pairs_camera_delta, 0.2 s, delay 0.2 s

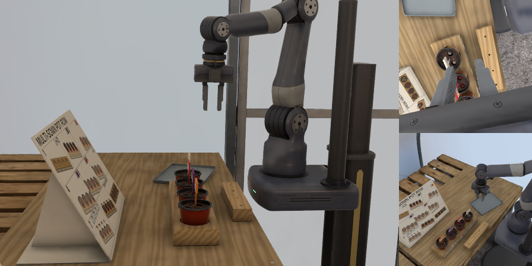R 38 -79 1429, -3 97 23, 100 1 8, 30. Base. Camera 447, 2 -98 -18

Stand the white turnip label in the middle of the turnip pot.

done
